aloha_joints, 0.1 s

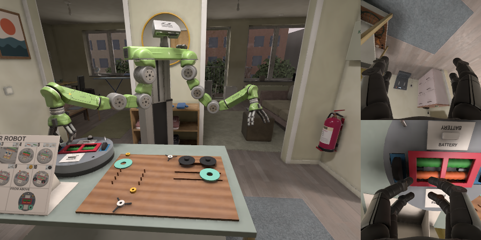R joints 88 13 72 28 120 148 -27, 91 -694 128, 2 -1 -100, 53 85 0, 29, tips 19 -23 147, 18 23 146, -18 23 146, -18 -23 147. L joints 37 25 10 89 150 137 -8, 550 455 72, 41 -14 -90, 32 95 0, 126, tips 18 74 147, 18 -74 147, -18 -74 147, -18 74 147. Torso joints 640. Base. Camera 1104 -776 506, -72 62 -31, 65 76 -1
[0.648, 0.434, 0.177, 1.547, 2.614, 2.393, -0.146, 1.00, 0.018, 0.074, 0.147, 0.018, -0.074, 0.147, -0.018, -0.074, 0.147, -0.018, 0.074, 0.147, 1.540, 0.226, 1.257, 0.488, 2.101, 2.586, -0.464, 0.23, 0.019, -0.023, 0.147, 0.018, 0.023, 0.146, -0.018, 0.023, 0.146, -0.018, -0.023, 0.147, 0.640, 0.000, 0.000, 0.000]

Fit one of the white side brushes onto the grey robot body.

[0.647, 0.432, 0.174, 1.549, 2.618, 2.387, -0.143, 1.00, 0.018, 0.074, 0.147, 0.018, -0.074, 0.147, -0.018, -0.074, 0.147, -0.018, 0.074, 0.147, 1.454, 0.088, 1.366, 0.539, 2.099, 2.626, -0.450, 0.23, 0.019, -0.022, 0.146, 0.018, 0.023, 0.146, -0.018, 0.023, 0.146, -0.018, -0.023, 0.147, 0.642, 0.000, 0.000, 0.000]
